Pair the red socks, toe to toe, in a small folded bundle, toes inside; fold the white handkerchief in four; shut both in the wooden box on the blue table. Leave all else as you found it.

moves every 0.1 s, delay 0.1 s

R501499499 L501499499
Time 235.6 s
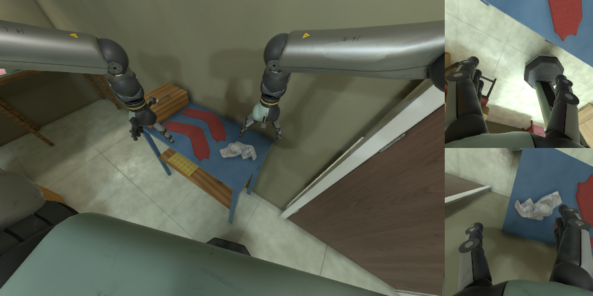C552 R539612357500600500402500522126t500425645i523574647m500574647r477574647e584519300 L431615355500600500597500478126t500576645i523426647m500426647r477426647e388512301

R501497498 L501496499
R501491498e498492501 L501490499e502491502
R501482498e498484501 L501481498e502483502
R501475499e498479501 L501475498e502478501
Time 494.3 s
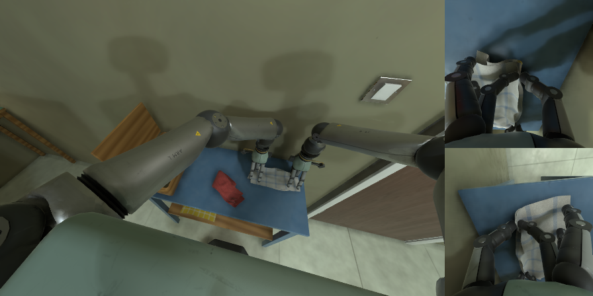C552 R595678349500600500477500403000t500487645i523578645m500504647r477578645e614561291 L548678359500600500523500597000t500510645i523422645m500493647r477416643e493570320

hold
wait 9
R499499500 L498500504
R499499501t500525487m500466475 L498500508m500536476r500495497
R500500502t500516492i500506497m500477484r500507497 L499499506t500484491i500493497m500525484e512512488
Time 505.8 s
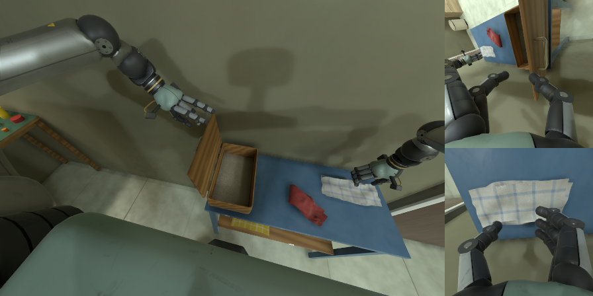C552 R662657327500600500402500521059t500461645i523537647m500537647r477537647e637553265 L472592351562577486432562540034t500527645i523397629m500475646r477398629e376538300

L479508503490492487500
L483512503491492486500
L487516501492493485500
L491520499494493484500
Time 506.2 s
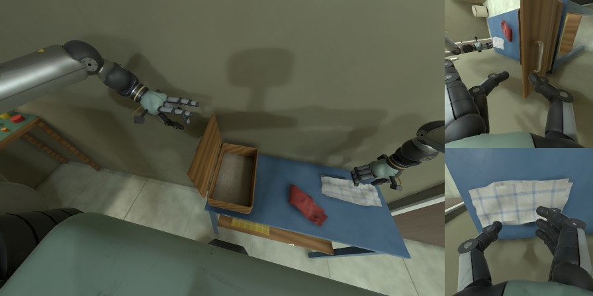C552 R662657328500600500402500521059t500461645i523538646m500538646r477538646e637553265 L464596352578561485442578523034t500527645i523397629m500475646r477398629e370547292

L495525498495493483500
L498526497496494483500
L499527497496494482500
L499527497496494482500
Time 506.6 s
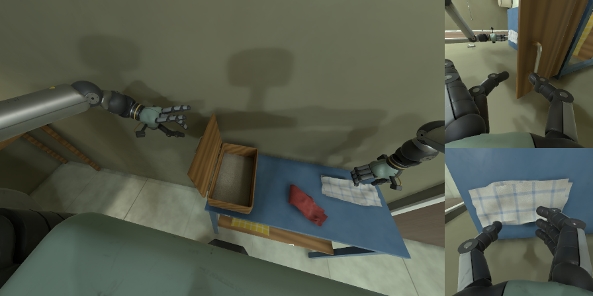C552 R663657328500600500402500521059t500461645i523538646m500538646r477538646e637553265 L463606352591539489462592512034t500527645i523397629m500475646r477398629e366554286

L499528497496495482500
L499528497496496482500
L499527497496496482500
L500524497496496483500
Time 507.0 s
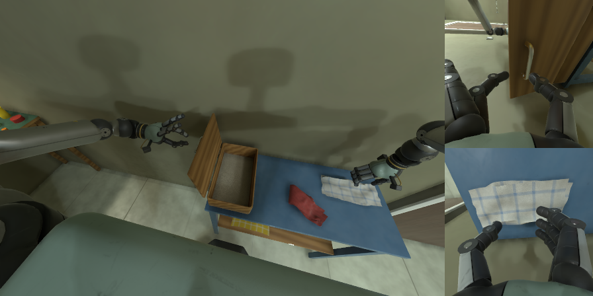C552 R663657328500600500402500521059t500461645i523538646m500538646r477538646e637553265 L463618351599513494487599503034t500527645i523397629m500475646r477398629e368562289

L500516497497498489500
L500505498499499495500
hold
hold
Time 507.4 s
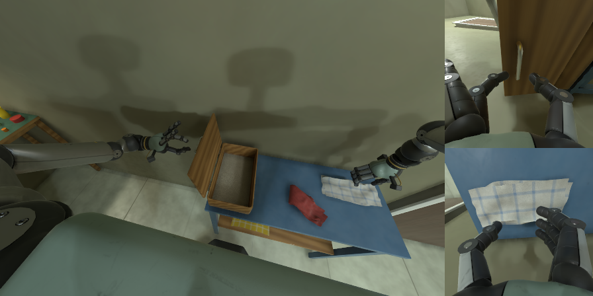C552 R663657327500600500402500521059t500461645i523538646m500538646r477538646e637553264 L463623351600500496500600499034t500527645i523397629m500475646r477398629e371568291

hold
hold
L501499500
L501500500
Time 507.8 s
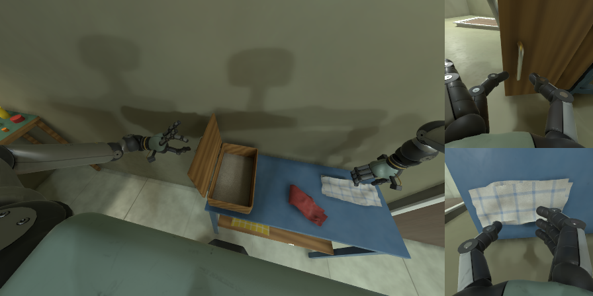C552 R663657328500600500402500521059t500461645i523538646m500538646r477538646e637553265 L463623351600500496500600500034t500527645i523397629m500475646r477398629e371568292

L501500500
hold
hold
R499516499
R499532500
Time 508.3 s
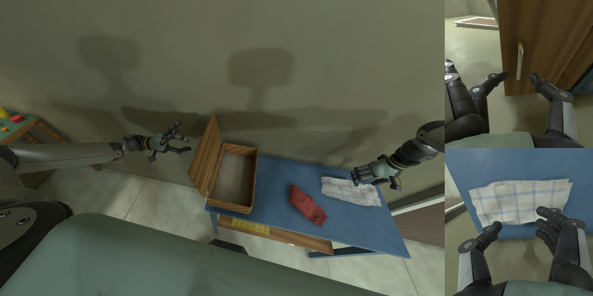C552 R663658328500600500402500521059t500461645i523538646m500538646r477538646e637555265 L463623351600500496500600500034t500527645i523397629m500475646r477398629e371568292

R500535500 L500499499
R500530501
R499525500e491514510
R499520499
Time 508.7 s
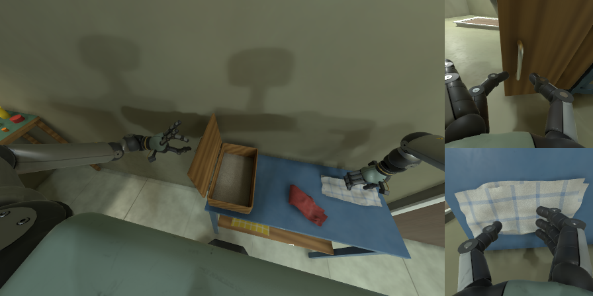C552 R662673328499600499402500521059t500461645i523538646m500538646r477538646e633563270 L463623351600500496500600500034t500527645i523397629m500475646r477398629e371568292

R500516499
R500513499
R500507499
hold
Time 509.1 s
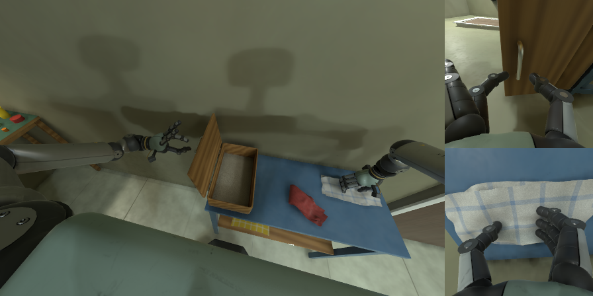C552 R662680328500600499402500521059t500461645i523538646m500538646r477538646e632567272 L463623351600500496500600500034t500527645i523397629m500475646r477398629e371568292

hold
hold
R500502499
R500503499m500501500
Rt500499500r500501501
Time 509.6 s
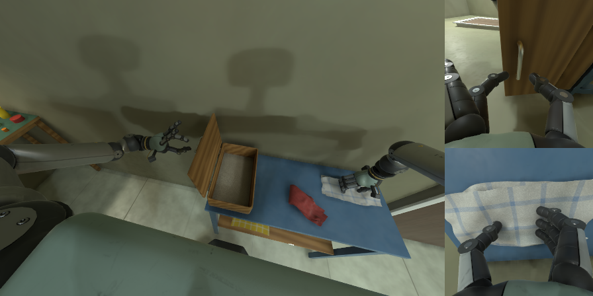C552 R663680328500600500402500521059t500461645i523538646m500538646r477538646e632567272 L463623351600499496501600500034t500527645i523397629m500475646r477398629e371568292

Ri500501501
Rm500501501
hold
hold
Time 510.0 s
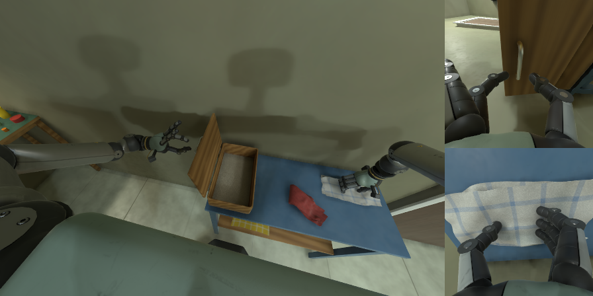C552 R663680328499600500402499521060t500460645i523538647m500538647r477538647e632567272 L463623351600499496501600500034t500527645i523397629m500475646r477398629e371568292

hold
R499502499t500501500i500498500m500498500r500498500
Rt500505500i500495500m500495500r500495500
Ri500495500m500495500r500495500
Rt500505500i500495500m500495500r500495500
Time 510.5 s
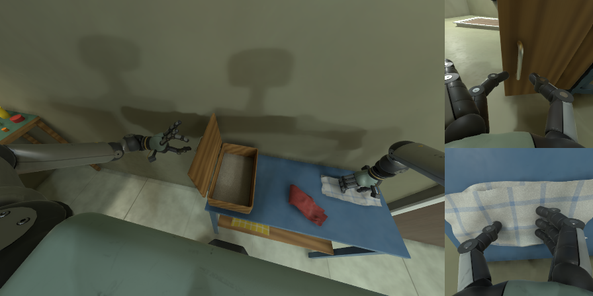C552 R662680328499600500402499521056t500462645i523536647m500536647r477536647e632567272 L463623351600499496501600500034t500527645i523397629m500475646r477398629e371568292

Rt500505500i500495500m500495500r500495500
Rt500505500i500495500m500495500r500495500
Rt500505500i500495500m500495500r500495500
Rt500505500i500495500m500495500r500495500
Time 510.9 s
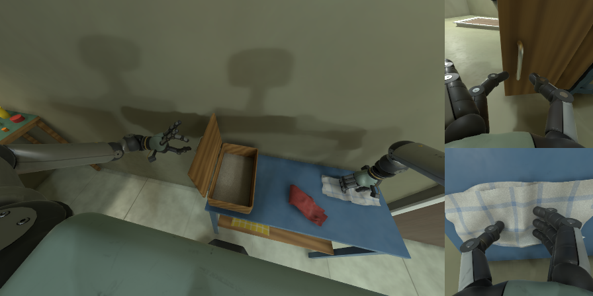C552 R662680329499600500402499521047t500466645i523531647m500531647r477531647e632567272 L463623351600499496501600500034t500527645i523397629m500475646r477398629e371568292

Rt500505500i500495500m500495500r500495500
Rt500505500i500495500m500495500r500495500
Rt500505500i500495500m500495500r500495500
Rt500505500i500495500m500495500r500495500
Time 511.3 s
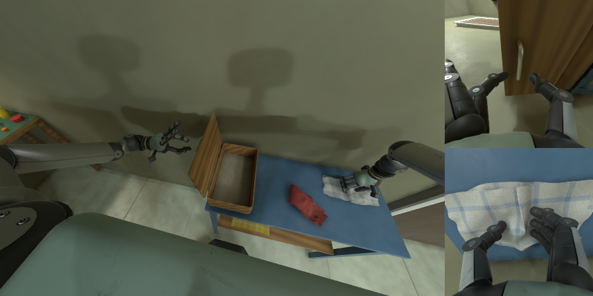C552 R662680329500600500402500521038t500470645i523526647m500526647r477526647e632567272 L463623351600499496501600500034t500527645i523397629m500475646r477398629e371568292

Rt500505500i500495500m500495500r500495500
Rt500505500i500495500m500495500r500495500
Rt500505500i500495500m500495500r500495500
Rt500505500i500495500m500495500r500495500
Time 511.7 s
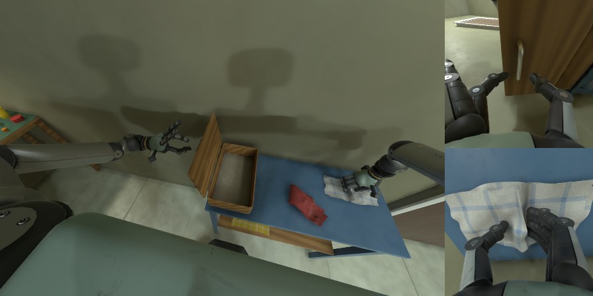C552 R663680329500600500402500521028t500474645i523521647m500520647r477521647e632567272 L463623351600499496501600500034t500527645i523397629m500475646r477398629e371568292

Rt500505500i500495500m500495500r500495500
Rt500505500i500495500m500495500r500495500
Rt500505500i500495500m500495500r500495500
Rt500505500i500495500m500495500r500495500
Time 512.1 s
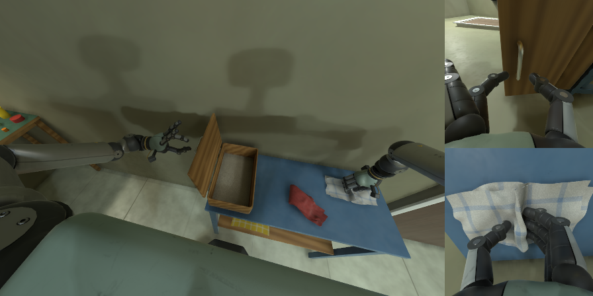C552 R663680329500600500402500521018t500479645i523515647m500515647r477515647e632567272 L463623351600499496501600500034t500527645i523397629m500475646r477398629e371568292

Rt500505500i500495500m500495500r500495500
Rt500505500i500495500m500495500r500495500
Rt500505500i500495500m500495500r500495500
Rt500505500i500495500m500495500r500495500
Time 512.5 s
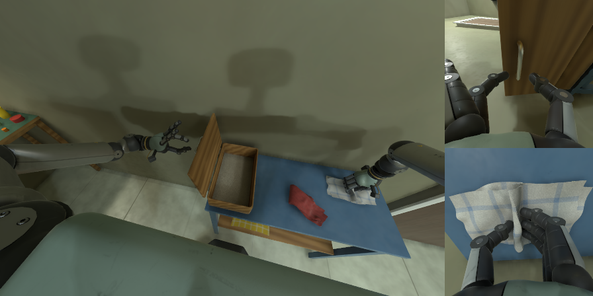C552 R663680329500600500402500521008t500484645i523510647m500509647r477510647e632567272 L463623351600499496501600500034t500527645i523397629m500475646r477398629e371568292

Rt500505500i500495500m500495500r500495500
Rt500505500i500495500m500495500r500495500
Rt500500499i500495500m500494500r500495500
Rt500502499i500499499m500498499r500499499
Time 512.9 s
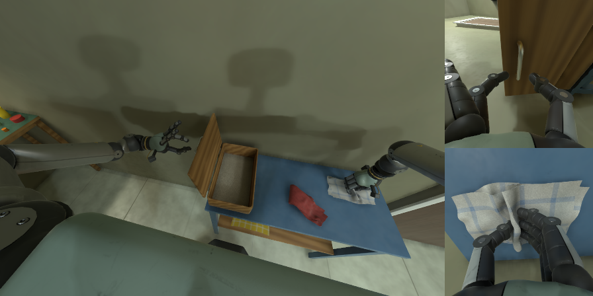C552 R663679329500600500402500521003t500486646i523505647m500507648r477505647e632567272 L463623351600499496501600500034t500527645i523397629m500475646r477398629e371568292

Rt500512495i500495497m500493497r500495497
Rt500522490i500491495m500489494r500491495
Rt500527486i500488494m500485493r500487494
Rr500490495
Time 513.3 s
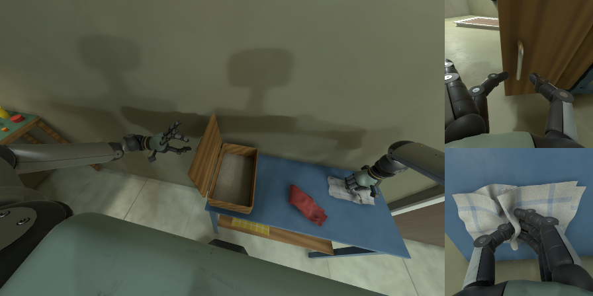C552 R662680329500600500402500521000t500489644i523498643m500507647r477498644e632567272 L463623351600499496501600500034t500527645i523397629m500475646r477398629e371568292

R501501498t500523487
R500494498
R500486498i500496498r500498499
R500481498
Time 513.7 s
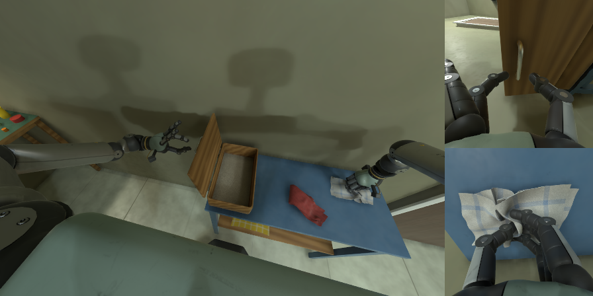C552 R662677328500600500402500521000t500494642i523493641m500511649r477492641e633565271 L463623351600500496500600500034t500527645i523397629m500475646r477398629e371568292

R500479498m500480491r500499500
R499479499t500516491
R499481499m500478490r500499500
R500488499i500499500
